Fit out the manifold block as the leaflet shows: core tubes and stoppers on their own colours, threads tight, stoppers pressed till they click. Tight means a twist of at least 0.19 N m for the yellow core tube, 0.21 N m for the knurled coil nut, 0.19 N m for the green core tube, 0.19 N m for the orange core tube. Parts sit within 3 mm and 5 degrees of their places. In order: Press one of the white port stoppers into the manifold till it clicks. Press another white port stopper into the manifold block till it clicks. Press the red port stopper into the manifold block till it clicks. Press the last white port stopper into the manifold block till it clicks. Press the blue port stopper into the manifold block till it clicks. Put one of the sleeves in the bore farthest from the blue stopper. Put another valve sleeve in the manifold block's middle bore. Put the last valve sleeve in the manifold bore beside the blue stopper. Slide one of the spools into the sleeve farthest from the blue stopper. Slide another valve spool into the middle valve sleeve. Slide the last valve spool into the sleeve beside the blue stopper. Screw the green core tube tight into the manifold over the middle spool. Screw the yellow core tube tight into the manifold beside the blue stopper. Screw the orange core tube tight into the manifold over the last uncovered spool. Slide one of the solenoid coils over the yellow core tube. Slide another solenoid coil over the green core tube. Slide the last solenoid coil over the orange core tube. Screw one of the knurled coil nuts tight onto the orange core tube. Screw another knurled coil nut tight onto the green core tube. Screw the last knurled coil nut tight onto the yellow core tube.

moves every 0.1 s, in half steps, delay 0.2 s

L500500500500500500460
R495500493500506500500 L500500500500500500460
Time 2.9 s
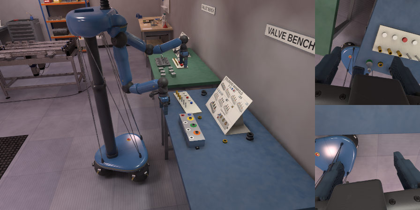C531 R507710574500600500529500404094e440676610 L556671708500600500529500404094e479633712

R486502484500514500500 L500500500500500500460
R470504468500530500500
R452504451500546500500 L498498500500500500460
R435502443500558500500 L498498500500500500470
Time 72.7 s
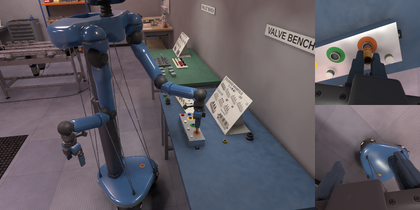C531 R383712453500600500412500547094e420676520 L562709523500600500463500407017e504652577

L500516502
L500522502
L500526500
L500528500
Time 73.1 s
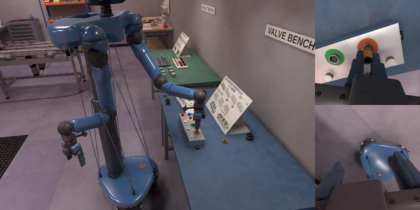C531 R383712453500600500412500547094e420676520 L562712524500600500463500407017e503653578

L500528500
L500524500
L500518500
hold
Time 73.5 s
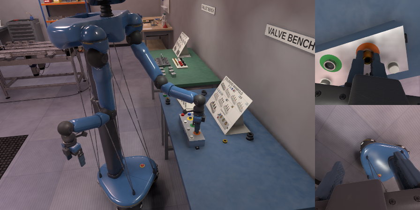C531 R383712452500600500412500547094e420676520 L562719524500600500463500407017e504652577

hold
hold
L500504500500500502519
hold
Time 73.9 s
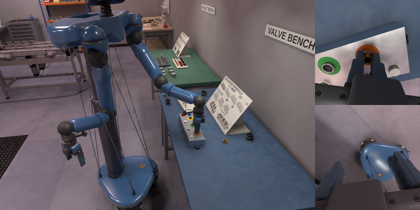C531 R383712453500600500412500547094e420676520 L562720523500600500463500407017e504652577

hold
hold
hold
hold
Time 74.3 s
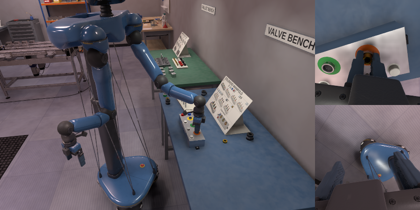C531 R383712453500600500412500547094e420676520 L562720524500600500464500407022e504652577

L500496500
L498478500
L498462504
L498454514
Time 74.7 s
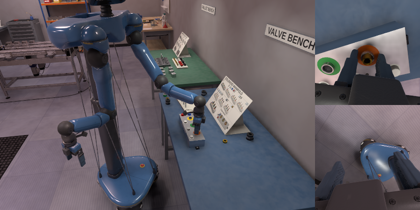C531 R384712452500600500412500547094e420676520 L562720524499600500463500407036e504652577

L496456530
L493464552
L490474573
L488482591
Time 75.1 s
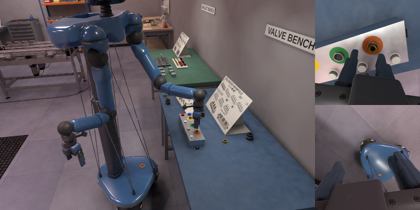C531 R383712452500600500412500547094e420676520 L562710528500600499463499407036e502655580

L487490599
L485496603502500500500
L485500603
L487502601
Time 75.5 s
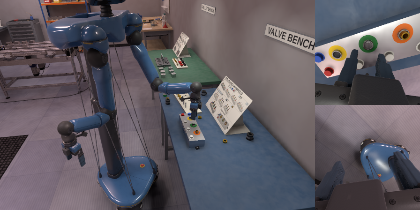C531 R383712453500600500412500547094e420676520 L559707548500600499463499407036e496663592

L487506603
L487508603
L487508601
L487508601
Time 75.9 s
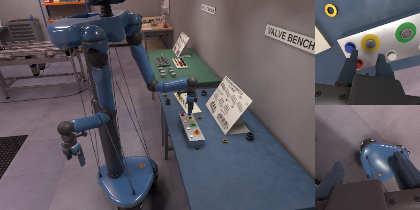C531 R383712452500600500412500547094e420676520 L556707570500600500463500407036e488670603

L485510601
L485512601
L487512601
L487512601
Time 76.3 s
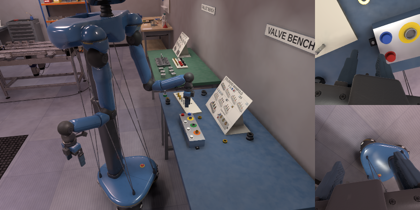C531 R383712453500600500412500547094e420676520 L553709593500600499463499407036e480673612

L487512601
L487512601
L487512601
L487512601
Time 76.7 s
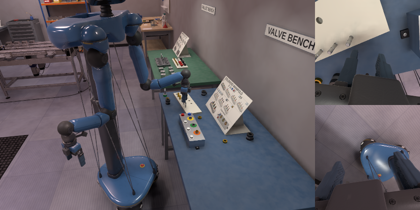C531 R383712453500600500412500547094e420676520 L550712615500600499463499407036e474675618

L487512601
L487512601
L489512601
L489512601
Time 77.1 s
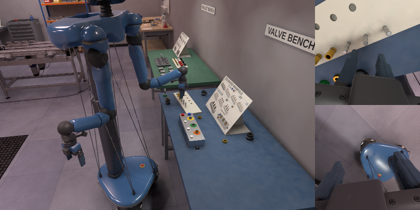C531 R383712453500600500412500547094e420676520 L547715637500600499463499407036e472675621

L489510599
L488510593
L489510581
L494508560
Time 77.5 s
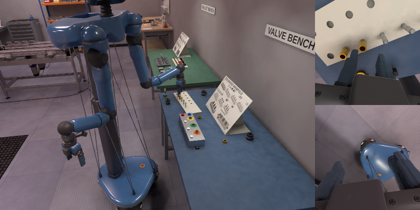C531 R383712453500600500412500547094e420676520 L544717659500600499463499407036e473675625

L497506538
L498502518
L499500506
hold
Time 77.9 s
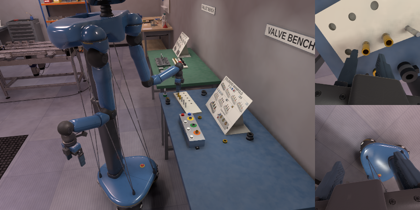C531 R383712453500600500412500547094e420676520 L543719671500600500463500407036e476674630

hold
L502506498
L502516498
L500526500
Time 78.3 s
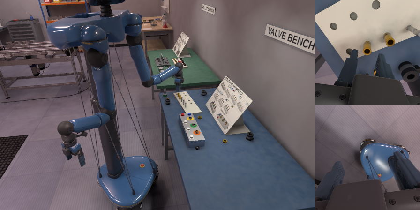C531 R383712452500600500412500547094e420676520 L543719671500600500463500407036e476674630

L500532500
L500526500
L500516500
L500508500
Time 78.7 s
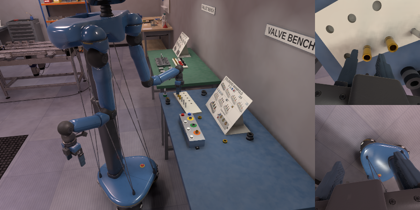C531 R383712453500600500412500547094e420676520 L543725671500600500463500407036e476674629

hold
hold
L500498500500500500464
hold
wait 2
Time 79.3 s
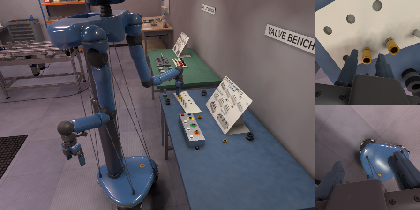C531 R383712453500600500412500547094e420676520 L543726671500600500463500407036e476674629

hold
hold
L500498500
L500482500
L500466500
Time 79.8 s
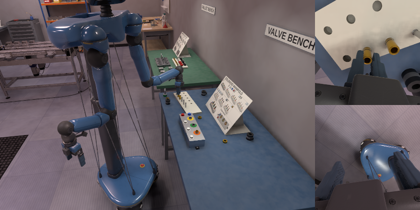C531 R383712453500600500412500547094e420676520 L543726671500600500463500407017e476674629

L500456500
L498454500
L498470500
hold
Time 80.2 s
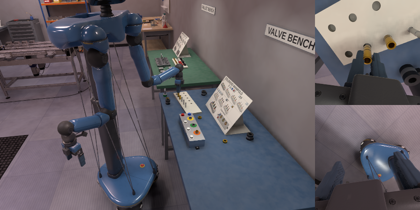C531 R383712453500600500412500547094e420676520 L543720671500600500464500407017e476674630

hold
hold
L509486489
L517472474
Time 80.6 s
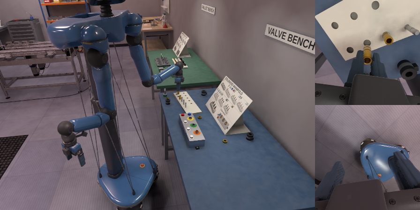C531 R383712453500600500412500547094e420676520 L543716671500600500463500407017e477673630

L528468453
L537470434
L541476419
L540484408
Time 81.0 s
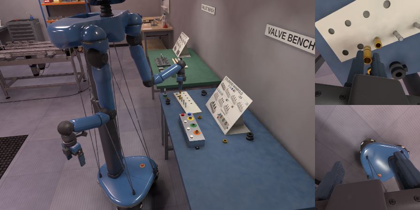C531 R383712453500600500412500547094e420676520 L548711663500600500464500407017e478673629

L535490402
L529494399
L521496398
L515496397
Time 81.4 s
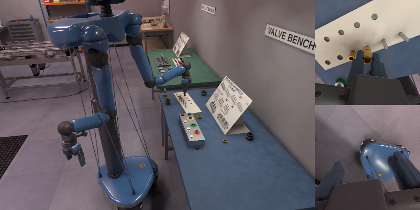C531 R384712453500600500412500547094e420676520 L556708643500600501464500407017e482673625

L511496397
L507496396
L504496394
L501496395
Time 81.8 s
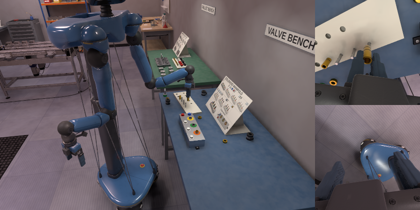C531 R383712453500600500412500547094e420676520 L559707620500600501464501407017e483673620

L499496395
L497494397
L497492397
L495492397
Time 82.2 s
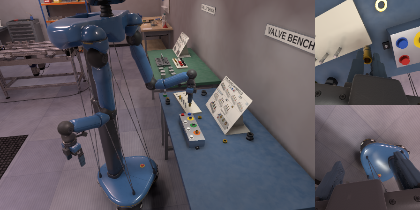C531 R383712453500600500412500547094e420676520 L560706596500600501464500407017e485672614

L496492395
L497492395
L499498395
L501506397
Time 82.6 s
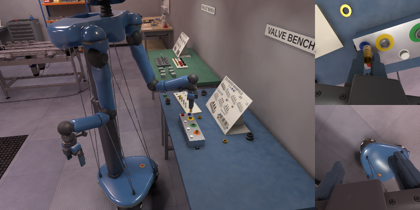C531 R383712453500600500412500547094e420676520 L559705573500600501464500407017e489670606

L504512406
L505514418
L506514440
L505512462
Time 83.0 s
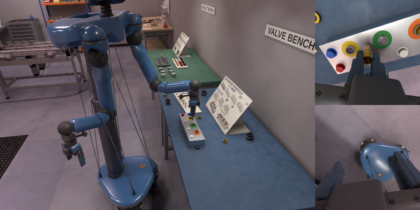C531 R383712452500600500412500547094e420676520 L559706551499600501464500407017e494666596

L502506482
hold
L500500502
hold
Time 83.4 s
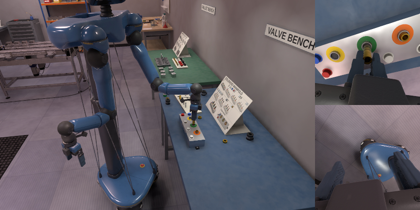C531 R384712452500600500412500547094e420676520 L560709544500600500464500407017e496663591

hold
L502504502
L502510502
L500514502
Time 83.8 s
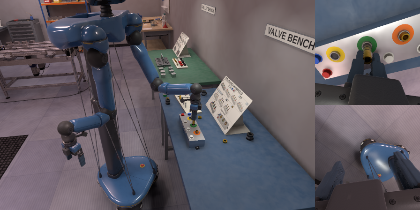C531 R383712453500600500412500547094e420676520 L560709544500600500463500407017e496663591

L500516502
L500522500
L500526500
L500528500
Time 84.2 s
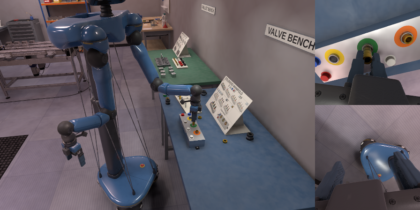C531 R383712452500600500412500547094e420676520 L560712544500600500463500407017e496663591

L500528500
L500524500
L500518500
L500508500
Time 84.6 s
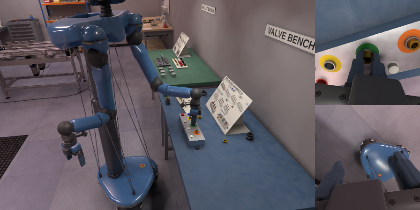C531 R383712452500600500412500547094e420676520 L560718544500600500464500407017e496663592

hold
hold
hold
L500504500500500500520
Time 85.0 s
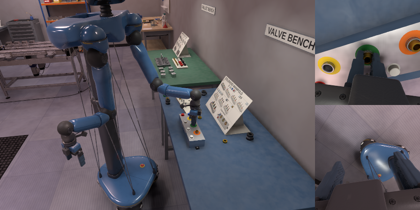C531 R383712453500600500412500547094e420676520 L560720544500600500464500407016e496663592

hold
hold
hold
L500500500
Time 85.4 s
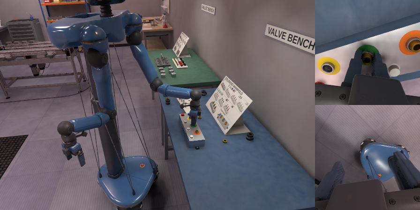C531 R383712453500600500412500547094e420676520 L560721544500600500463500407030e496664592

hold
L500488502
L500470502
L499458506
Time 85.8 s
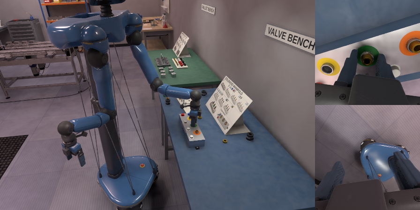C531 R384712452500600500412500547094e420676520 L560721544500600500464500407036e495664592

L498452518
L495458540
L492470563
L489482583
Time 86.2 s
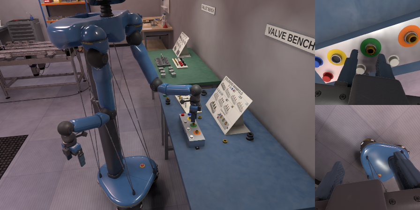C531 R383712452500600500412500547094e420676520 L560712546500600500463500407036e495664593

L488488595
L487496601
L487502601
L487506601
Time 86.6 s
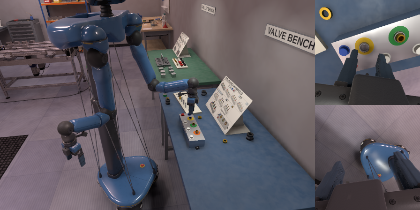C531 R383712453500600500412500547094e420676520 L557707566500600499463500407036e490669601

L487508601
L487510601
L487512601
L487514601
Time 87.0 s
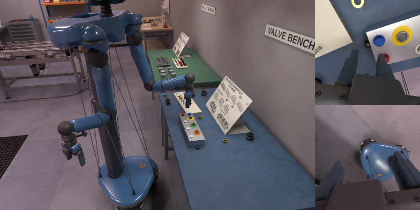C531 R383712452500600500412500547094e420676520 L554709589500600499463499407036e482672611

L489514601
L489514601
L487516601
L487516601
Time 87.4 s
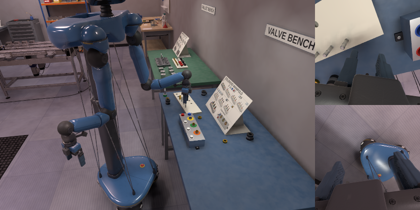C531 R383712453500600500412500547094e420676520 L552711611500600499463499407036e476674617

L489516601
L489514601
L489514601
L489514597
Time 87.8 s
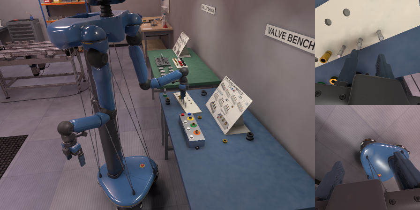C531 R383712453500600500412500547094e420676520 L549715634500600499463499407036e473675621

L490512590
L491510571
L496508550
L498504528
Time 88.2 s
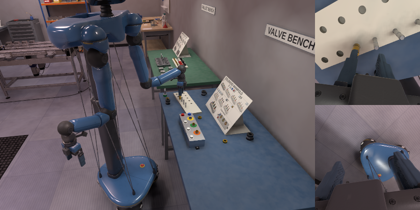C531 R383712453500600500412500547094e420676520 L546718654500600499464499407036e474675625

L499502510
hold
hold
hold
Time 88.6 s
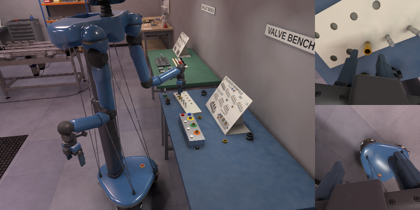C531 R383712453500600500412500547094e420676520 L546719659500600500463500407036e475674626

L502506500
L502514500
L500526500
L500532500
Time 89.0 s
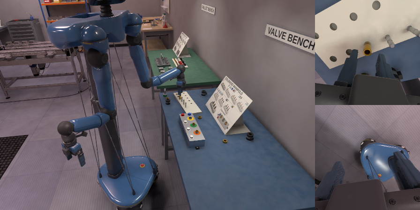C531 R383712453500600500412500547094e420676520 L546720659500600500463500407036e475674626

L500526500
L500516500
L500508500
hold
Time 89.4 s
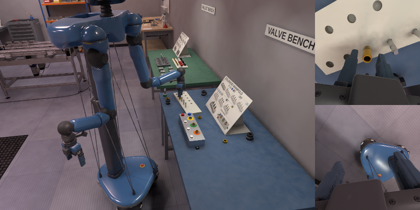C531 R383712453500600500412500547094e420676520 L546726659500600500464500407036e474674626

hold
hold
L500500500500500500464
hold
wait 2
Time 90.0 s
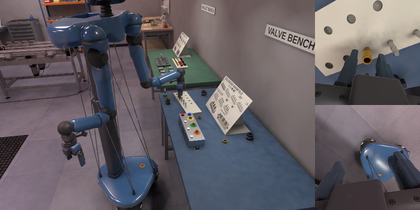C531 R383712453500600500412500547094e420676520 L546726659500600500464500407036e474674626

hold
hold
L500490500
L500472500
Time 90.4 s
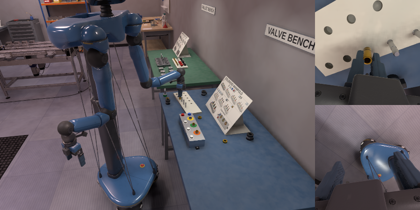C531 R383712453500600500412500547094e420676520 L546726659500600500464500407017e474674626

L500458500
L500452500
L500462500
L500482500
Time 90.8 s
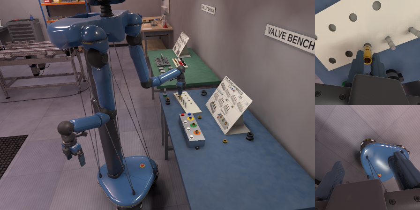C531 R383712453500600500412500547094e420676520 L546720659500600500464500407017e474674626

hold
hold
L500484500
L498468498
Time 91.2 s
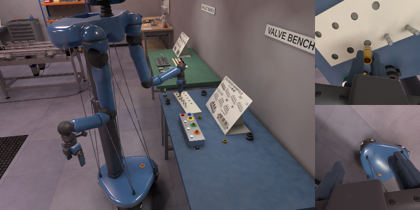C531 R383712453500600500412500547094e420676520 L546716659500600500463500407017e475674626

L498464486
L496470471
L493486447
L492500424
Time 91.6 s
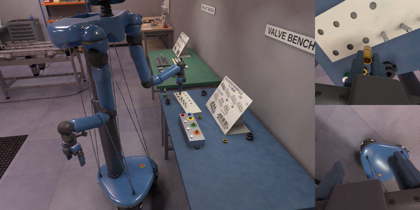C531 R383712453500600500412500547094e420676520 L546710657500600500464500407017e476674626

L496504409
L499502399
L505502396
L509500396
